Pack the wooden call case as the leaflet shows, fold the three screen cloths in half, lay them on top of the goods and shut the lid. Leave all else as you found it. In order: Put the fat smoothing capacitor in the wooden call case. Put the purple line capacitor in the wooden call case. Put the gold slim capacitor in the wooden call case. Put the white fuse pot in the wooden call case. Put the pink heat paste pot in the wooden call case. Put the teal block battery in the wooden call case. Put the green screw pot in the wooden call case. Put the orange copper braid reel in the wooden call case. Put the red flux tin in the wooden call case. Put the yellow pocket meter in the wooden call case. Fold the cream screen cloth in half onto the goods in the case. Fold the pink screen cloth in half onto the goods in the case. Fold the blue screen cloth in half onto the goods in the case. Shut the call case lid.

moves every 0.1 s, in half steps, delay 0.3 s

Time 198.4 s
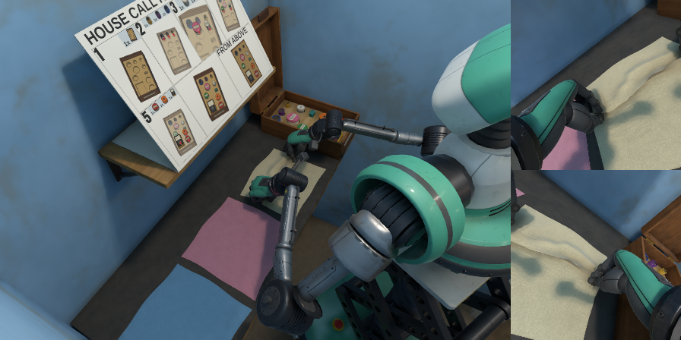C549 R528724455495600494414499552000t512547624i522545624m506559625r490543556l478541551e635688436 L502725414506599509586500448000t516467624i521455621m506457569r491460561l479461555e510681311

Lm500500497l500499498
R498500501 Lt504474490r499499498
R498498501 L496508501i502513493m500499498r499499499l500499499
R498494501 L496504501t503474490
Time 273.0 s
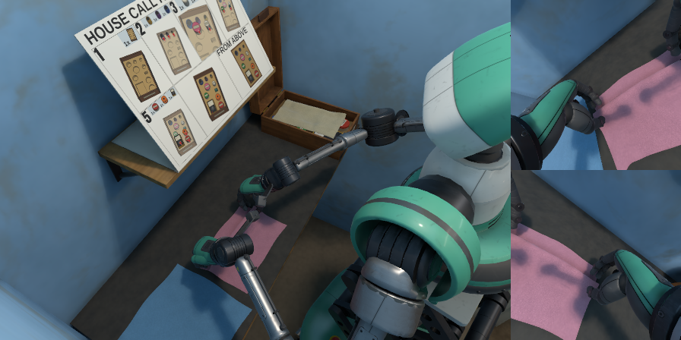C549 R490716398501600492414505551024t515527624i524566625m506566626r490540566l479539559e585669434 L466717355506600503586496449024t515473625i524434626m506434625r490460566l478461560e527677268

R500500500
hold
R500504500 L502504499
R500510500 L500510500
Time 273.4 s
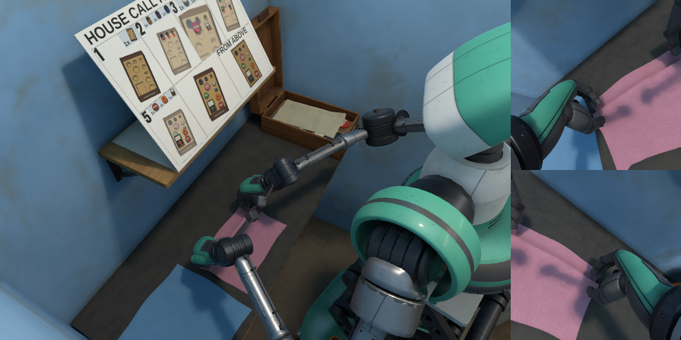C549 R490716398500600492414504551024t515527624i524566625m506566626r490540566l479539559e585669434 L466717356506600503586496449024t515473625i524434626m506434625r490460566l478461560e527677268

R500516500 L500516500503500501500
R500520500501500502500 L498518501
R500520500 L500520500
R501518502 L500518500
R500514500 L500514500
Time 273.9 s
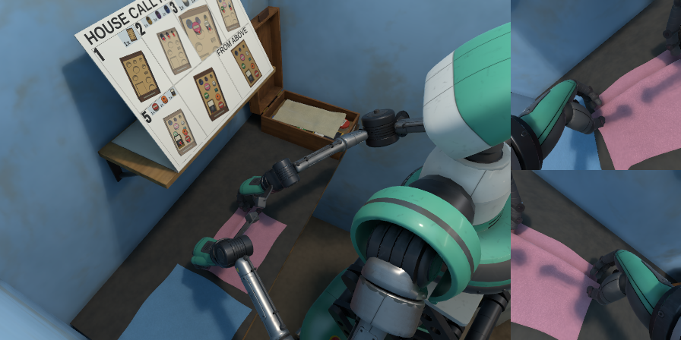C549 R490718398500600492414504551024t515527624i524566625m506566626r490540566l479539559e585670434 L466719356506600503586497449024t515473625i524434626m506434625r490460566l478461560e527677268

R500512500 L500510500
hold
L500502500
hold
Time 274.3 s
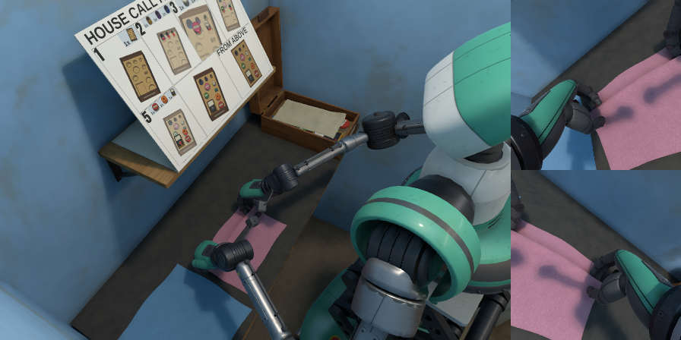C549 R490722398499600493414503551024t515527624i524566625m506566626r490540566l479539559e586671433 L466722356506600504586497449024t515473625i524434626m506434625r490460566l478461560e529678268

hold
R504500499t500502501i500497500m500497500 L504498499t500496500i500504500m500502500
R507500497t500504501i500495500m500494500 L506498498t500494500i500506500m500505500
R509500496t500505500i500495500 L507500497i500506500
R507498495t500506500i500495500m500494500 L507500497t500495500i500506500m500505500
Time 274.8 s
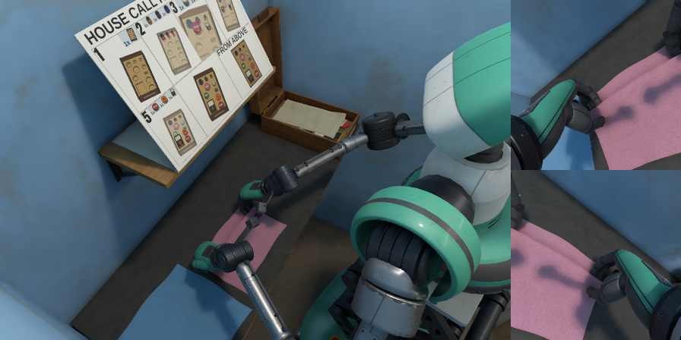C549 R490723398499600493414503551024t515527624i524566625m506566626r490540566l479539559e586671433 L466723356506600504586497449024t515473625i524434626m506434625r490460566l478461560e529679269

R507498495t500506500i500495500m500494500e500496504 L507500495t500495500i500506500m500505500
R505500496i500495500m500494500 L507500495t500495500i500507500m500505500
R504500499t500507499i500494499m500494499 Lt500494499i500508499m500506499
Rt500508499i500493500m500493499 Lt500493500i500509499m500506500
